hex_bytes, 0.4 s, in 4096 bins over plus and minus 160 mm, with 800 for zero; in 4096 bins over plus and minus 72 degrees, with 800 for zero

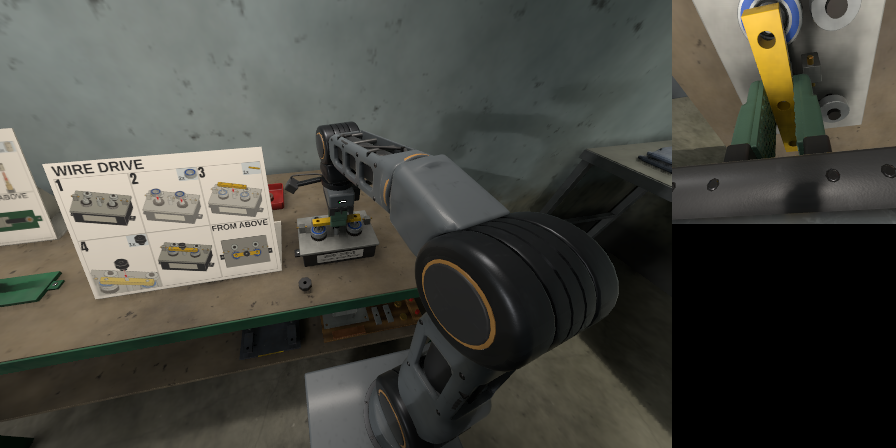R 3 367 411, -1 100 0, -19 0 98, 17. Base. Camera 483, 0 69 73, 100 0 0

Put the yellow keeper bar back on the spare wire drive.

7FF8088D4800800800FFF800800800
